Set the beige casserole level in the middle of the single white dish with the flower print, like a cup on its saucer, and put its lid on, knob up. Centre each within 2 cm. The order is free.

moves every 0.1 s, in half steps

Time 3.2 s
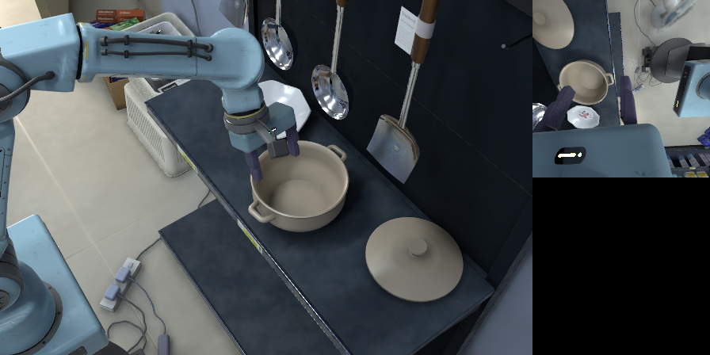C552 R495697396516594471426492433072e413629382

hold
R504506502501494498500
R510514507500484496494
R518528513501470494500
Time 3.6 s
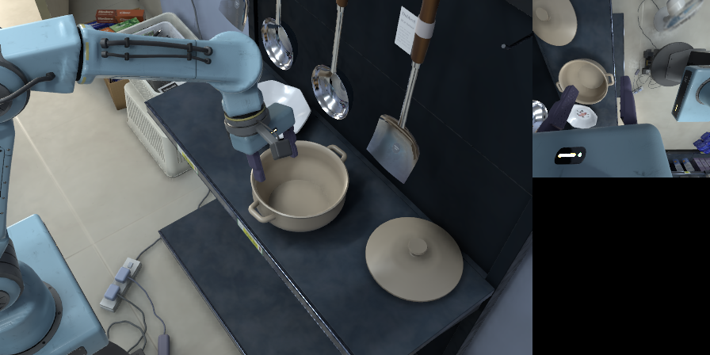C552 R497699397521594473432494427066e413629382

R526542519501456489494
R534552522501446487500
R536556526502440486494
R539562529502436486500
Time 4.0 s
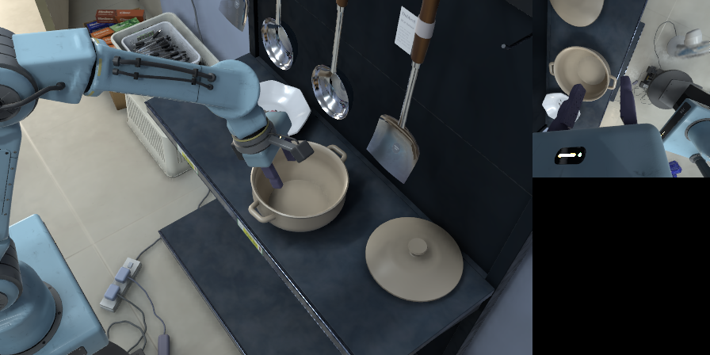C552 R504710402538591486467499406055e415629382

R540564532502434486494
R542570533502434486500
R542572533502436486495
R542574533501440487500
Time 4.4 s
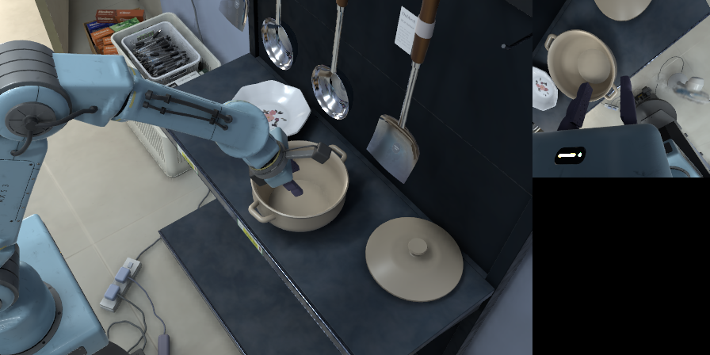C552 R513725409548587508514501401044e425633380

R542574533502444492495e584544453
R541574535501450494500e593554442
R540574532502456496500e592562446
R537568530501466498500e582564457
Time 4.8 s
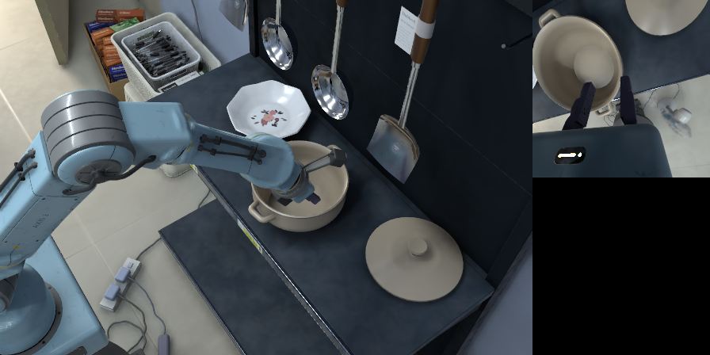C552 R521741416546585525548500412039e444644370

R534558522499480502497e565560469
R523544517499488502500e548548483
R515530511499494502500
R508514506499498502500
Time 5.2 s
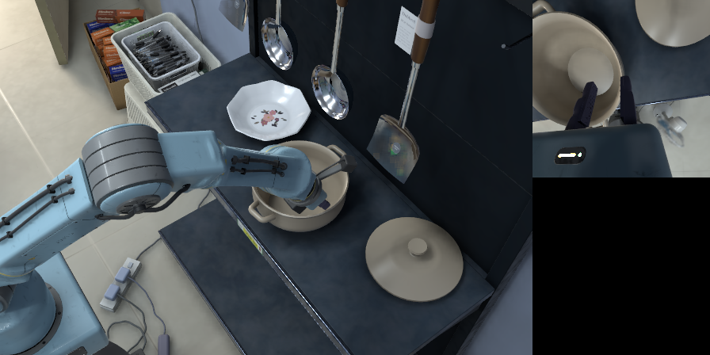C552 R526750419542586527554500416036e455654366

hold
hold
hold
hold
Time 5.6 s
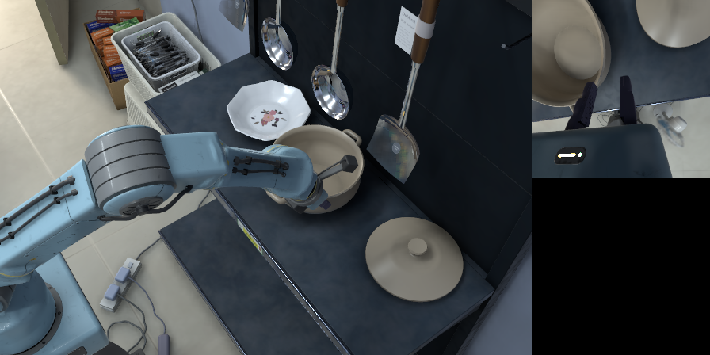C552 R526750420542587527555500416036e455655366

hold
R513504506
R524508511500498500500
R525510512
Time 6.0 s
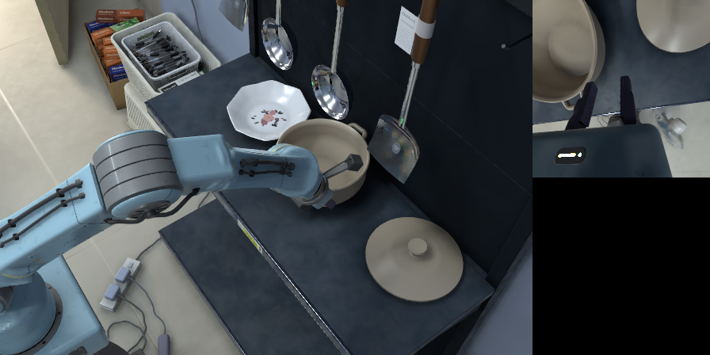C552 R529751421542587528555500417036e457657366

R518506508
R508502506
R504500502
hold
hold
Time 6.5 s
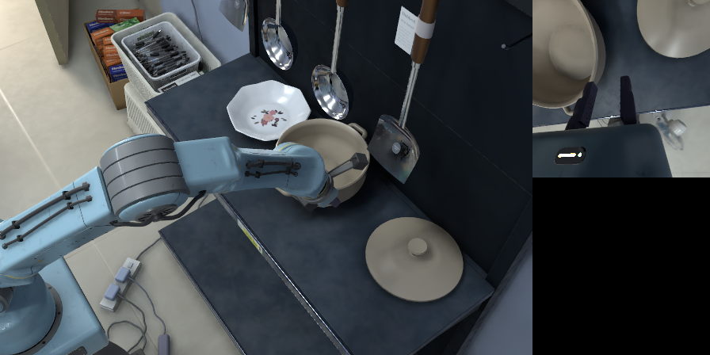C552 R531752422542587528555500417036e459660366

R499500502500506500500
R497500505500510500500
R495500511500516500500
R492502512500522500500
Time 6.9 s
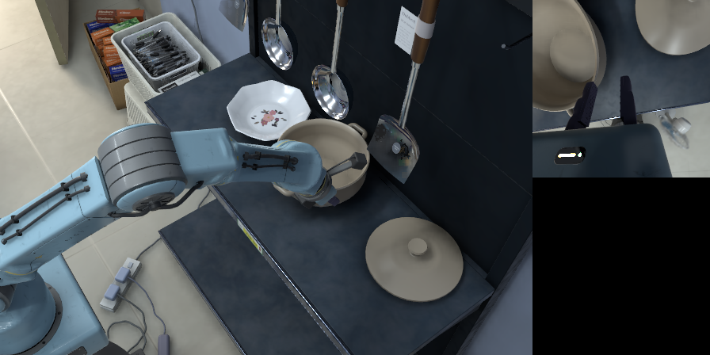C552 R531752423544587525549500413036e458658371

R491500515500526500500
R491498514500528500500
R491500514500528500500
R491498515500528500500
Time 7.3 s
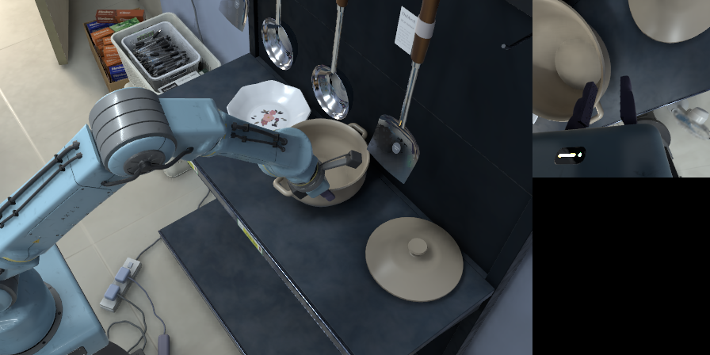C552 R529752426548586516530501405036e453655384

R491500515500528500500
R491500514500526500500
R493498510498520499500
R494498508498518499500
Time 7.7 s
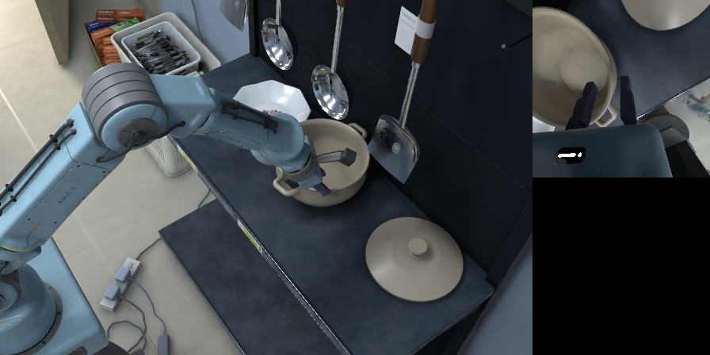C552 R527752429550587506512500401036e449654394

R495500506501512498500
R497502505500508500500
R499500502
hold
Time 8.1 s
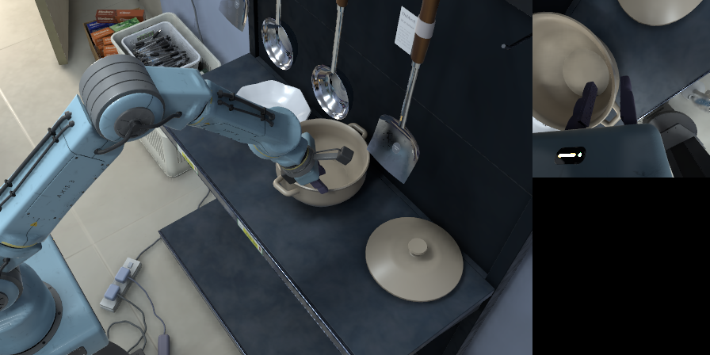C552 R526752430550586503505500400036e448654397

hold
R502512501
R504524502
R507534503
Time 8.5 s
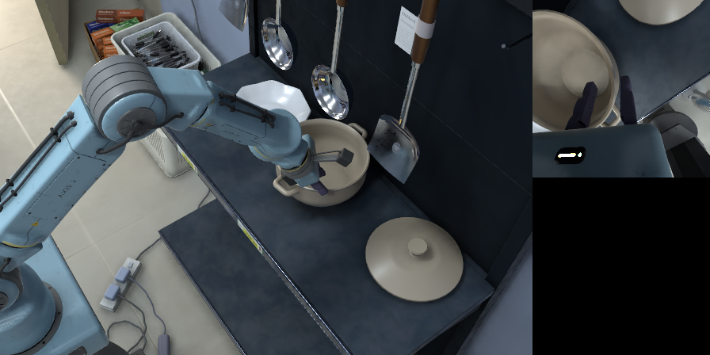C552 R527754430550586503505500400036e449656399

R512538503
R514540504
R513540501500500500495
R511534505
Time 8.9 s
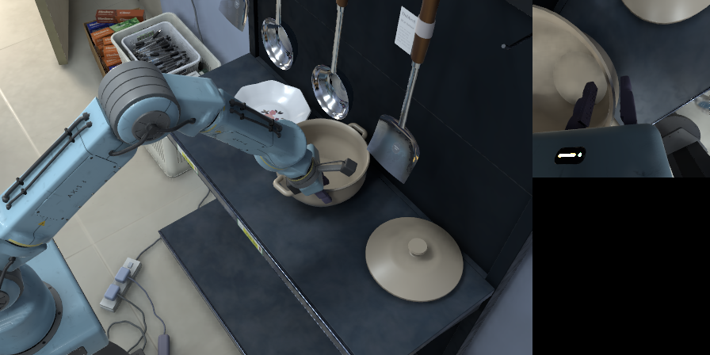C552 R529762431550586503505500400034e453662402

R507528508500500500491
R502522510
R500514509
R499508506
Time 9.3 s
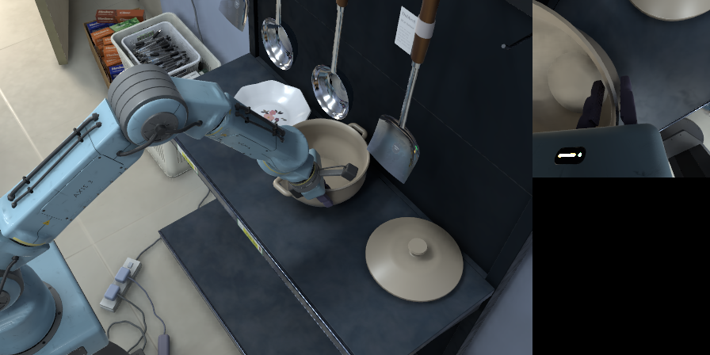C552 R530767433550587503505500400025e454665405

hold
hold
R500500500500500500475
hold
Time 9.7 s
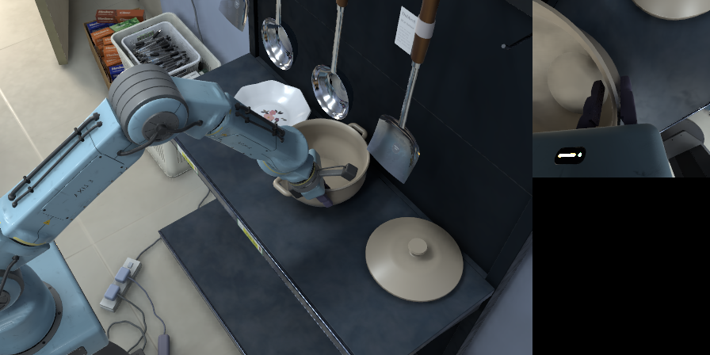C552 R530768433550586503505500400022e454666405

hold
hold
hold
hold
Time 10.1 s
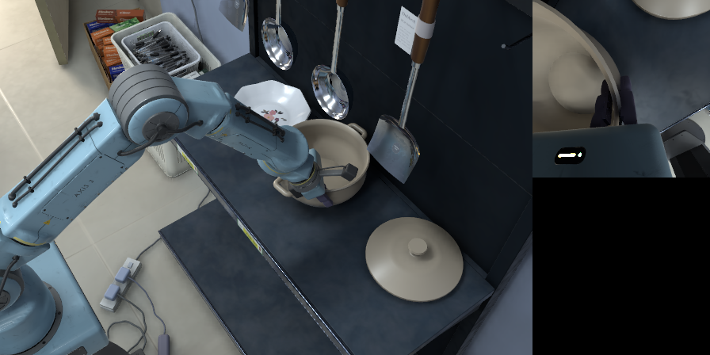C552 R530768433550587503504501400012e454666405

R500498500
R500494500503496499500
R499486502507496499500
R496476500509498500500
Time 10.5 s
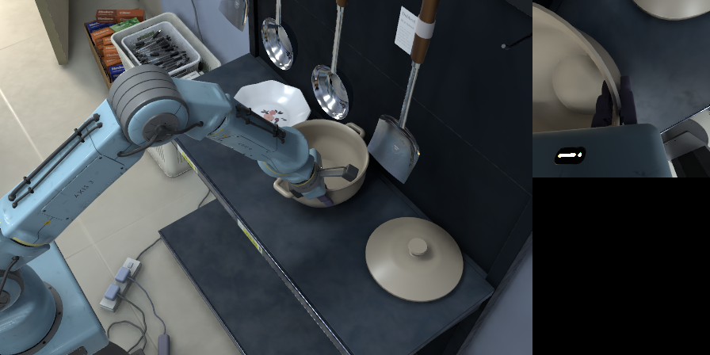C552 R531767433550586505504503400010e454665404

R494468499509498500500
R491452496511500501500
R486434493513500501500
R482428492
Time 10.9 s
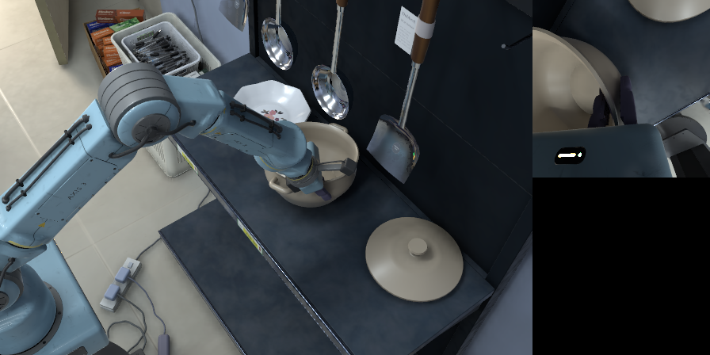C552 R529759432550586508506506400014e452659399

R482430492511500501500
R484442492
R488452492
R491466496508500502500
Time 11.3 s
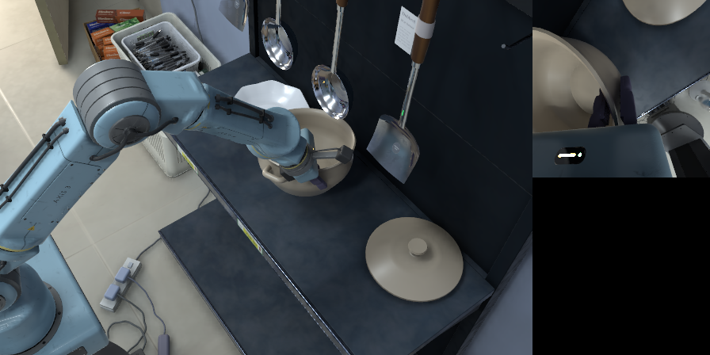C552 R525747430550586509506507400014e447651392

R495474497
hold
R497492501
R497494501508502502500
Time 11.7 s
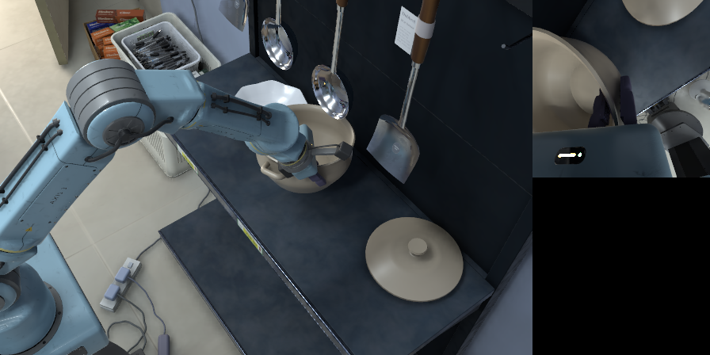C552 R525745430550586510506508400014e446650390

R497494501510502502500
R497494501510500502500
hold
hold
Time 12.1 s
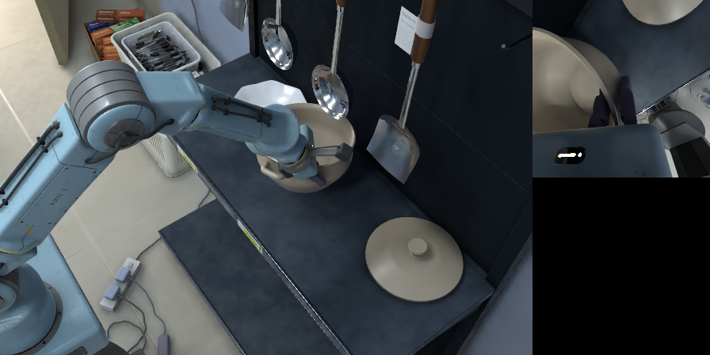C552 R525744430550586511505510401014e446650389

hold
R497496501508500502500
R495494502509502500500
R489494504511506501500
R481490511511512501500
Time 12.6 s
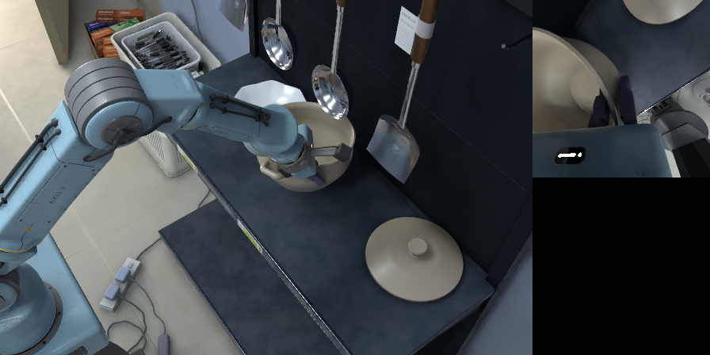C552 R524744430550586512504511401014e445649390

R474490512513518500500
R465490519516524499500
R459490521516528499500
R457488526516530499500
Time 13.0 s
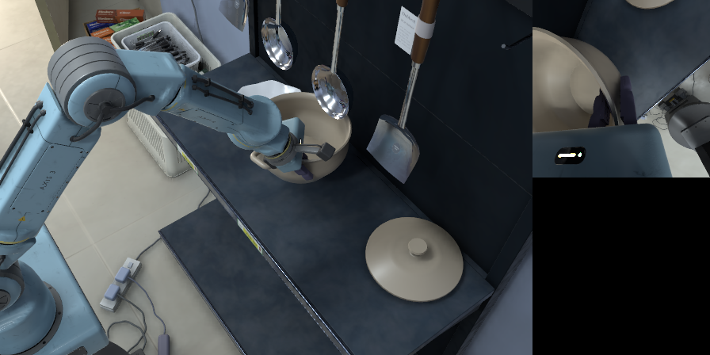C552 R518743433553584507486517402014e438646399

R453488533516532499500
R452488541513532500500
R448490551510532498500
R443492560508532497500
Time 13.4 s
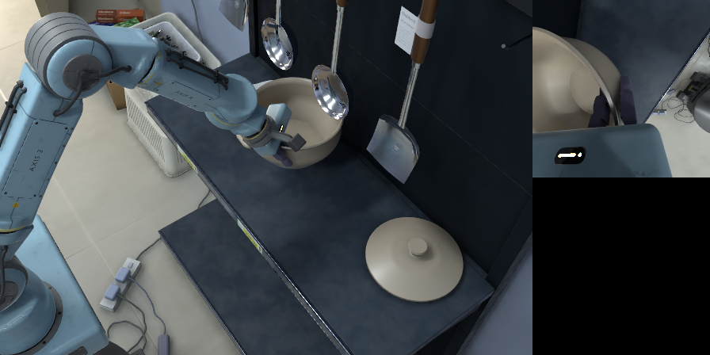C552 R508742442554584498462522410014e427646411

R440492567507532499500
R440492567507532499500
R442494568507532499500
R441494570506532496500
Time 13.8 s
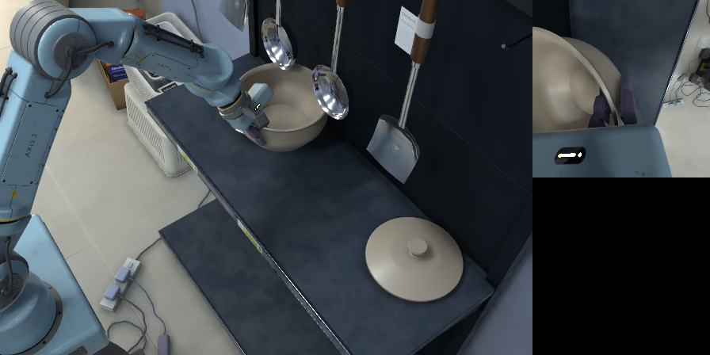C552 R494742456551584484440521423013e419649423

R443492570506532496500
R446492574506530496500
R454496575506528496500
R462498577506528496500
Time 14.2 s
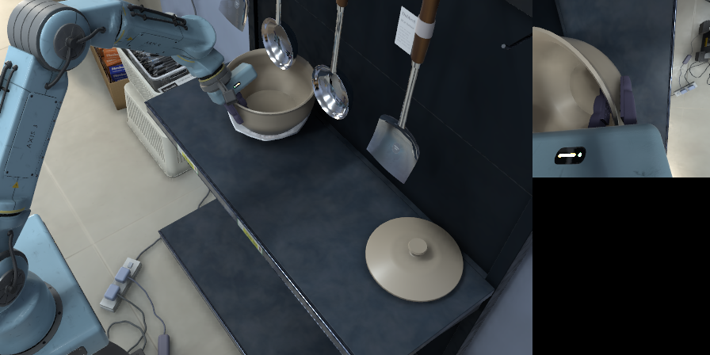C552 R483742471545584472423521439013e414655434

R471498575507524494500
R481498564505518494500
R488498554505514494500
R494496541504510495500
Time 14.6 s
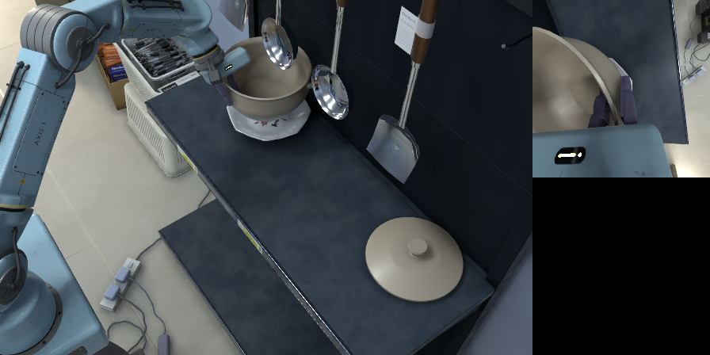C552 R478743485540585465414521453013e413665443

R498496528504506495500
R499494517505504494500
hold
R501492503504500491500
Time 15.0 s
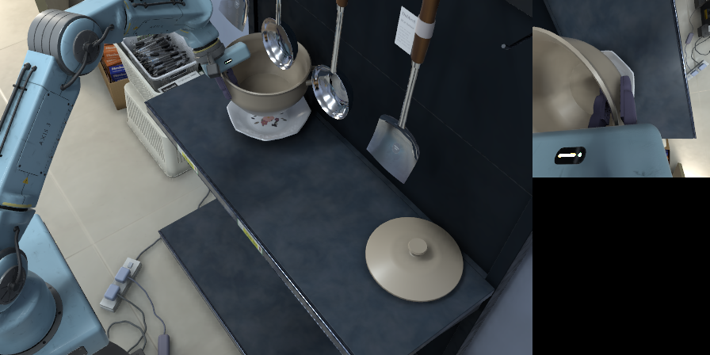C552 R477744489539585464413521456013e414669446

R502494501502500490500
hold
R499492502
R499492502503500493500
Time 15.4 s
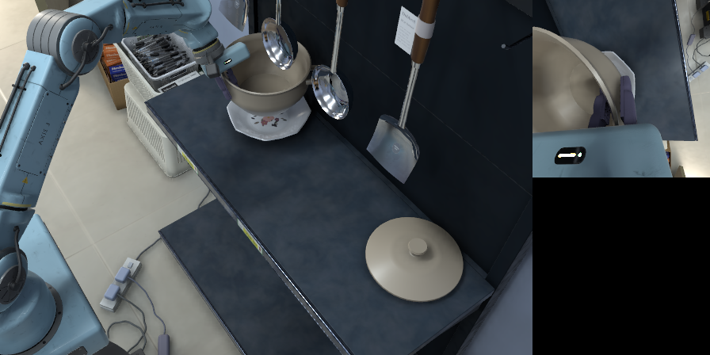C552 R477744489540584463413522455013e413669446

R501494503504500491500
R502504505
R504514506
R505530509503500493500
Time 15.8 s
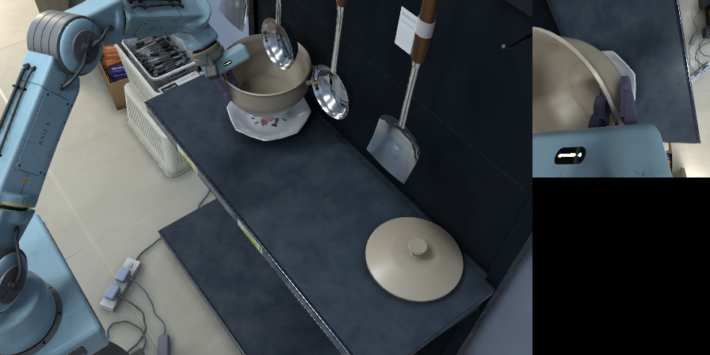C552 R478746489541583463413523456013e413671447

R507540510
R507542510504500491500
R507540510
R503534508
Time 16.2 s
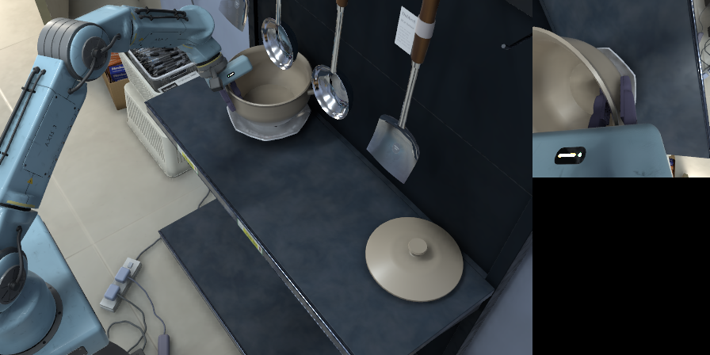C552 R479756491543583463414524456013e415677451

R502530505
R501522503
R501516503
R501510503
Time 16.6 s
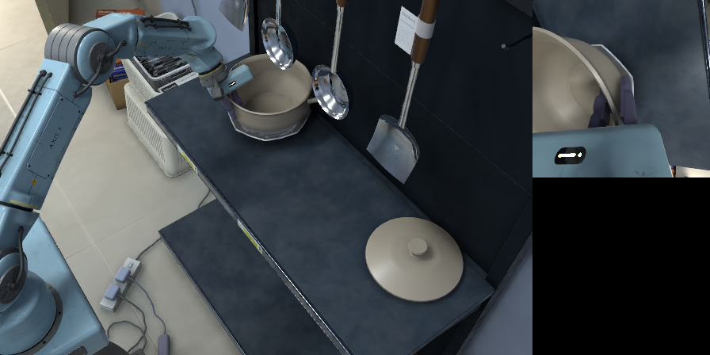C552 R479763491542583463414524456013e416681452

R501506503
hold
R500502500498500499515
R500500500
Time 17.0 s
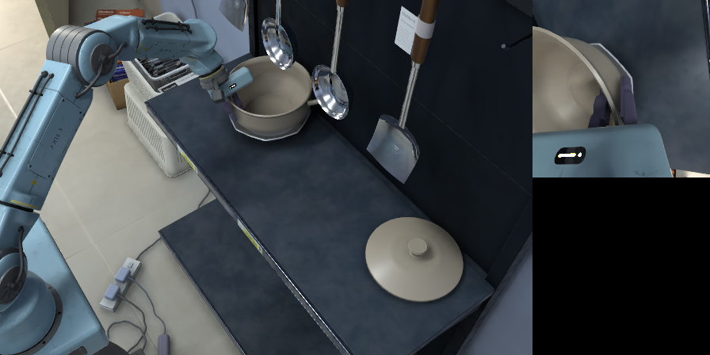C552 R479764491542583462414524455013e416683453

hold
hold
R500502500501500498508
R498502499
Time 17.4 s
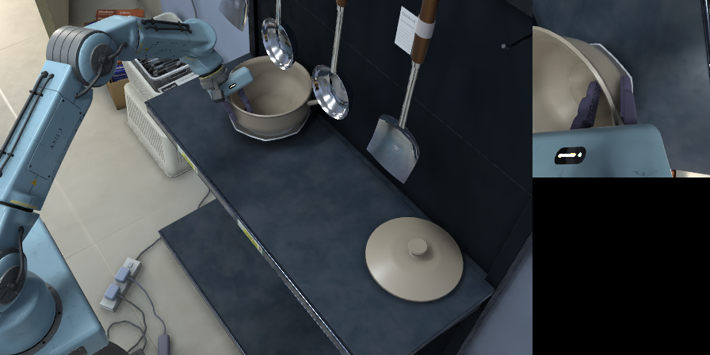C552 R479764491543582463414524455035e416683453

R496502498
R496502498
hold
hold
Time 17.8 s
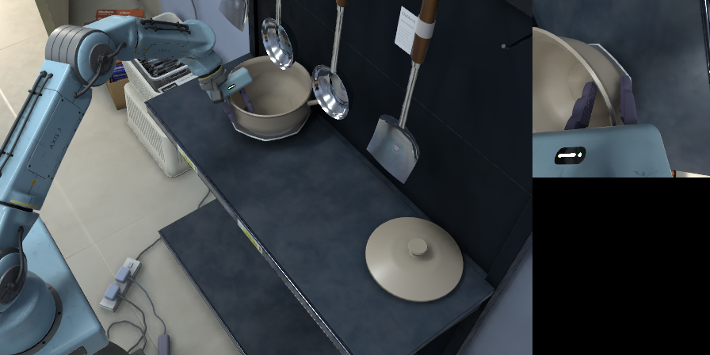C552 R479765491543582463414525455037e415682453

R493486506
R486470511500498500500
R476448518499496497500
R471436520497494496500
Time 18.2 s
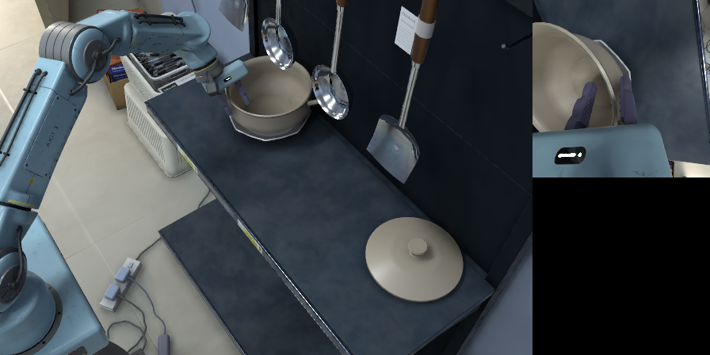C552 R476759493544582463415525454037e413679453

R470426521496492498500
R478432514497488501500
R499456493496478503500
R518482471494468504503
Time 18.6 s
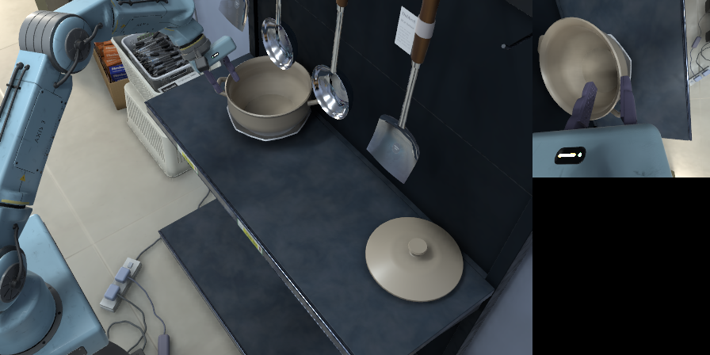C552 R472745495548581466420524445037e408671449

R530500459493464506500
R533502458495464506500
R534502456496464505500
R534502456496464505500
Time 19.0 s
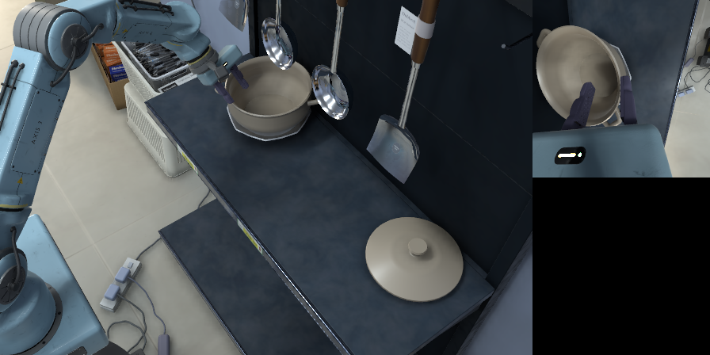C552 R479745486553581476437518424040e411662442

R531502457495464506500
R531502457495466506503
R531502457496466505500
R531502457496464505504
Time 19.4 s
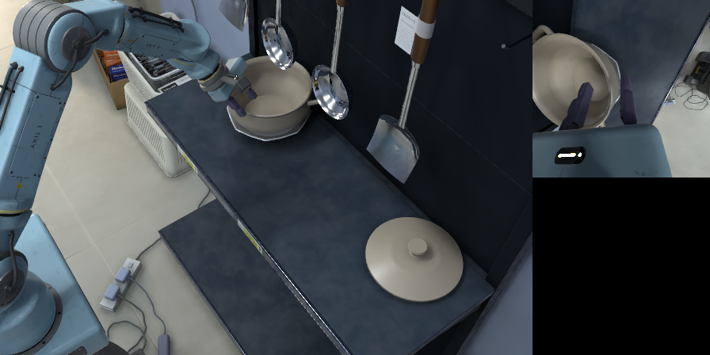C552 R485746478554583486456513411042e416655433

R533502458495464506500
R533502458495464506500
R531502457496464505500
R529502456496464505500
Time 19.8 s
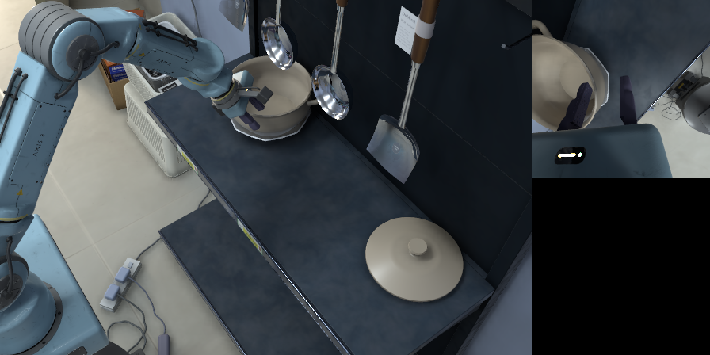C552 R493746468553585499485508401044e422651424

R531502457495464506500
R532502455495464506504
R535504454496464505500
R538506452496466503506
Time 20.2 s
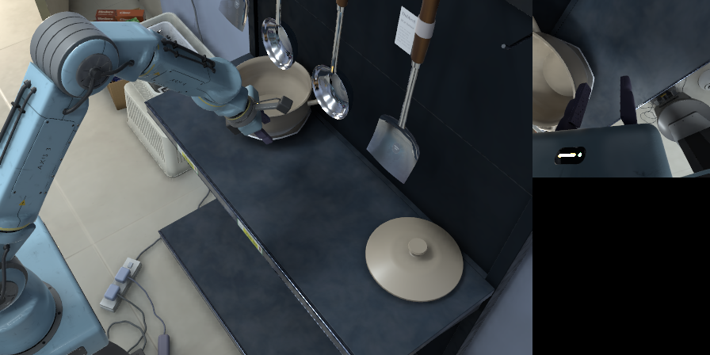C552 R499747459549587509512504401048e431648412

R550506441496466500500
R560508433497468496500
R569512428500474491500
R576514427501482487503
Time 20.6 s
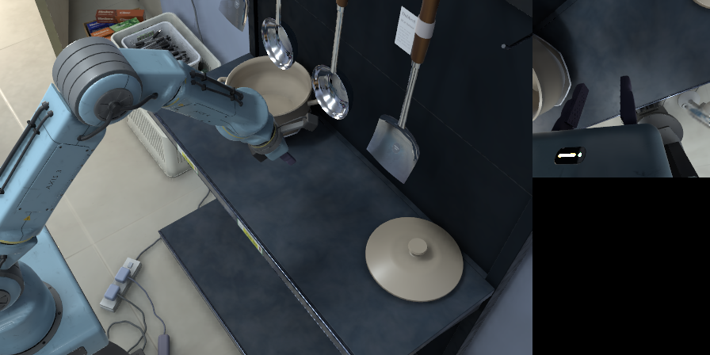C552 R512749445548586519535501406050e441649399

R580514429503490484500
R581514430505496480500
R573514439505502480500e505526546
R570510445506506478500e505532555
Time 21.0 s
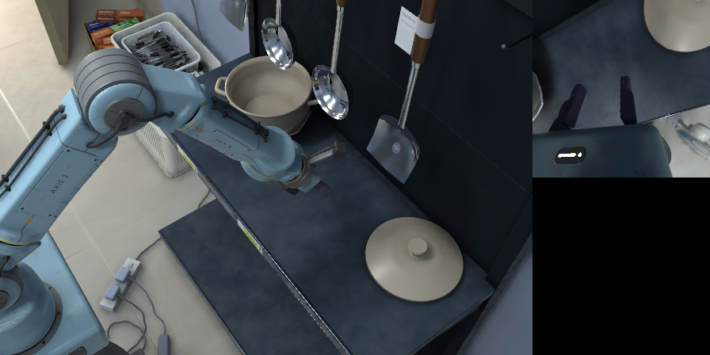C552 R529752430558578523539499408053e446654400

R573510444507508477503e514542555
R582510439508510473500
R587514437510512469500
R587514437511512468500
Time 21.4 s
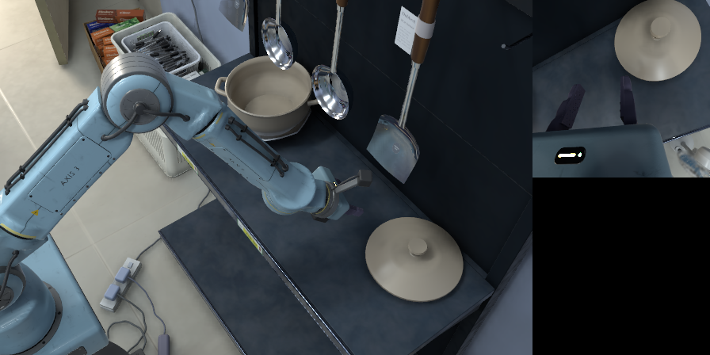C552 R546755417573564523532498405056e451665410

R583514437510512469500
R580512438511512472500
R569510446510510474503
R557510454508508479500
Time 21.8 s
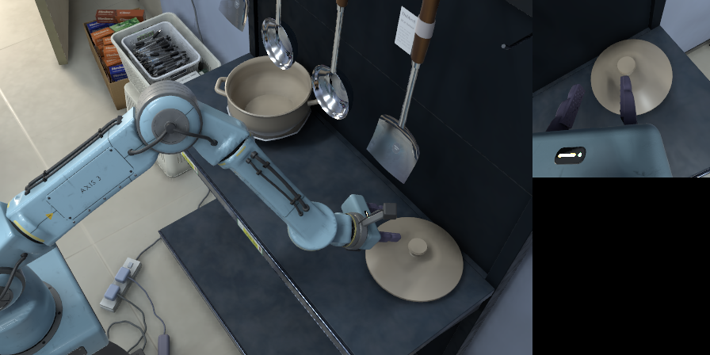C552 R563757404586546521524499403057e460679411

R542508467505506485500e527538484
R527506480503504488500
R516502490503502493500
R506502496
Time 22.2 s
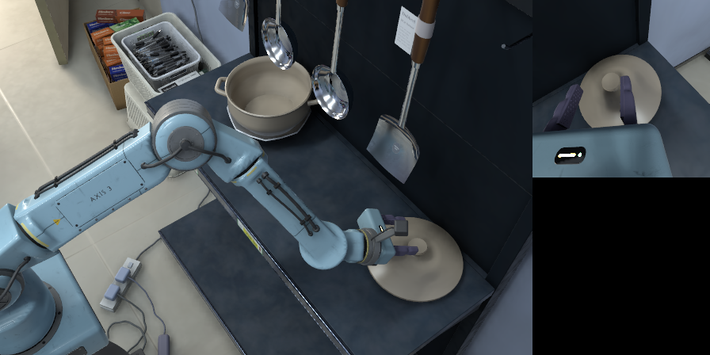C552 R570758399591538519521500402059e465686408

hold
hold
hold
R510510502
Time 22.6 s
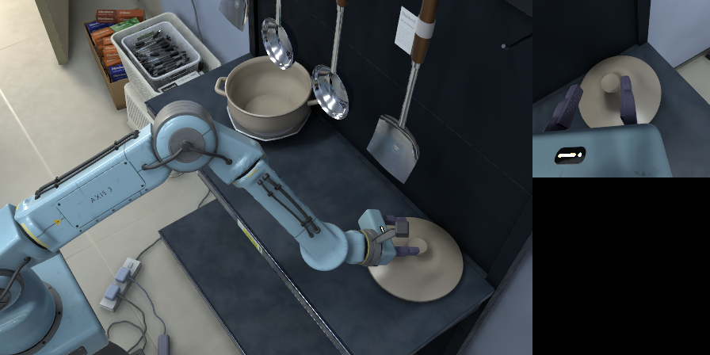C552 R570759399591537519521501402059e465686408

R522520506
R527532508498502499500
R529534509
R526538510
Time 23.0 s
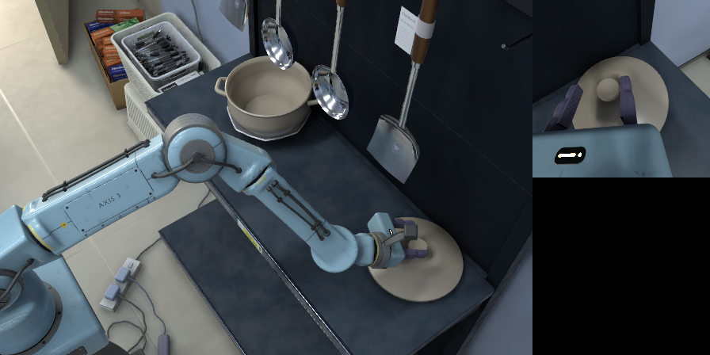C552 R576766401591537518520500402059e468694409

R521534508500500500489
R510524511
R503514512
R500506509
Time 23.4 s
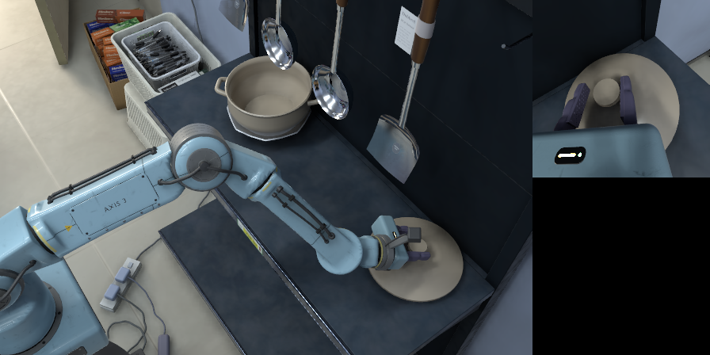C552 R578770403591537518520500402048e470700409

hold
hold
R500500500500500500474
hold
hold
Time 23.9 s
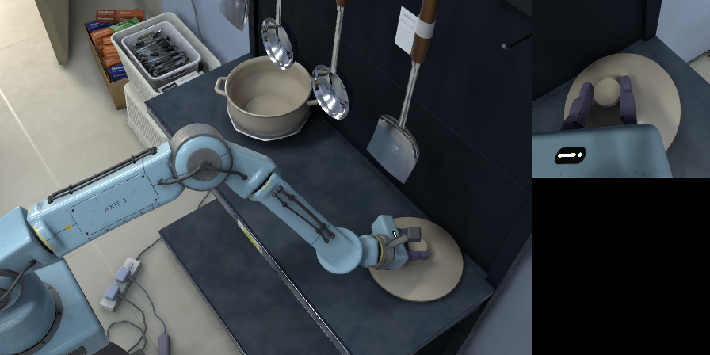C552 R578770403591537518520500402039e470701409

hold
hold
hold
hold
hold
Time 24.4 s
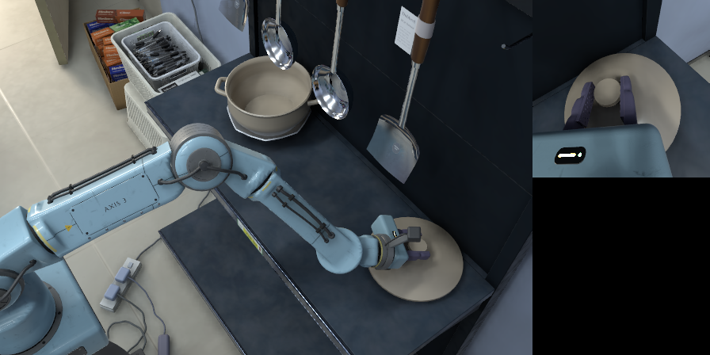C552 R578770403591537518520500402038e470701410

R492488494
R483472490
R472452498
R465440514
